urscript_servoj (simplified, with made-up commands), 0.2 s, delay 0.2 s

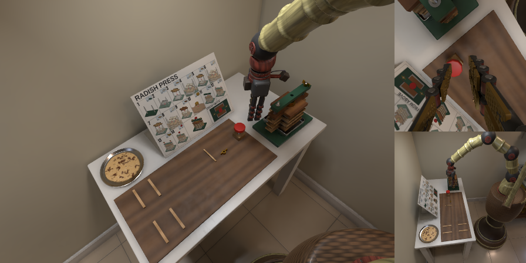R joints -16 22 32 83 0 43 -76, 619 168 183, 1 0 -100, -100 -3 -1, 30. Torso joints 255. Camera 47 335 801, 62 6 -78, -1 -100 -8
servoj([-0.2770, 0.3790, 0.5548, 1.4427, 0.0020, 0.7510, -1.3234])
rq_move(197)
set_torso([0.255])

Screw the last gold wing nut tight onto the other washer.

servoj([-0.3920, 0.4269, 0.6054, 1.4485, 0.0060, 0.6456, -1.6613])
